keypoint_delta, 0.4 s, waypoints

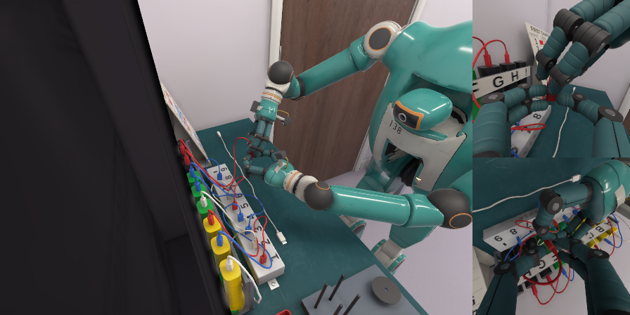R 27 444 562, -39 74 -55, 29 -47 -84, 15, tips 0 -15 146, 12 16 147, -12 17 147. L 22 470 560, -70 2 71, 71 -2 70, 10, tips 0 15 129, 12 -13 130, -12 -11 130. Base. Camera 633, -3 65 76, 100 4 0

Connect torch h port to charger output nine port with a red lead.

R496503499505492488496506513t500510500i500492500m500492500 L500500500493500493507500507t500491495i500509495m500507496 B500500500
